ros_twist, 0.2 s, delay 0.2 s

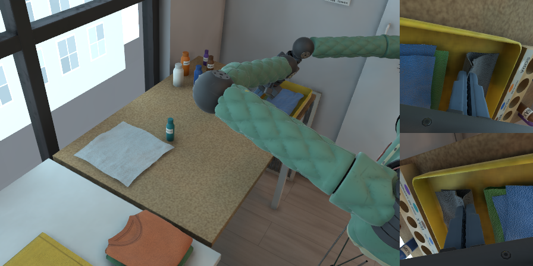R 673 -516 839, 50 0 -87, -87 0 -50, 2. L 672 -309 839, 50 0 -87, 87 0 50, 2. Base. Camera 225 941 1661, 38 -69 -62, -85 -52 6

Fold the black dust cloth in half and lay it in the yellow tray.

right_twist: {linear: {x: -0.029, y: 0.000, z: -0.027}, angular: {x: 0.00, y: -0.30, z: 0.00}}
right_gripper: {position: 0.000}
left_twist: {linear: {x: -0.027, y: -0.001, z: -0.026}, angular: {x: 0.01, y: -0.26, z: 0.00}}
left_gripper: {position: 0.002}
cmd_vel: {linear: {x: 0.000, y: 0.000}, angular: {z: 0.00}}
